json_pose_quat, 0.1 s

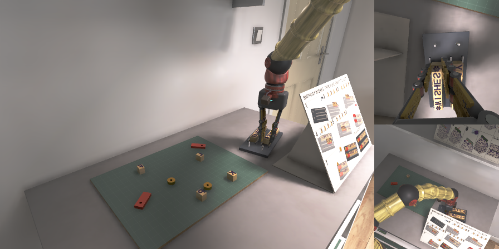R 566 -445 54, 0 0 -100, 100 9 0, 23. Base. Camera 307 345 445, 59 -70 -40, -77 -64 -1
{"arm": {"position": [0.566, -0.445, 0.054], "rotation": [0.001, 0.675, 0.738, -0.002], "gripper": 0.023}, "base": [0.000, 0.000, 0.000]}

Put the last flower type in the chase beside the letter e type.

{"arm": {"position": [0.565, -0.445, 0.047], "gripper": 0.020}}
